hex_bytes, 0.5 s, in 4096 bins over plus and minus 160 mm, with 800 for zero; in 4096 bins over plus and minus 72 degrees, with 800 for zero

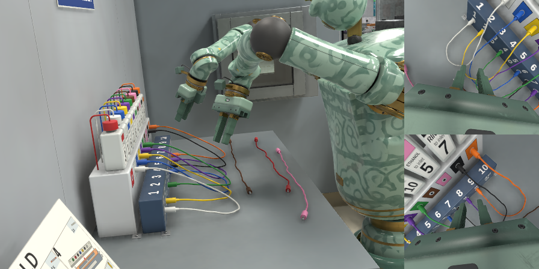R -100 318 1492, -45 87 20, 49 6 87, 26. L 23 332 1208, -40 87 -30, -61 0 79, 26. Base. Camera 504, -2 25 97, 100 9 0

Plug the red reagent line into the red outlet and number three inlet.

875C8D8556DB8129B8C2B61C5F36FE9237F85F7C2D800800800
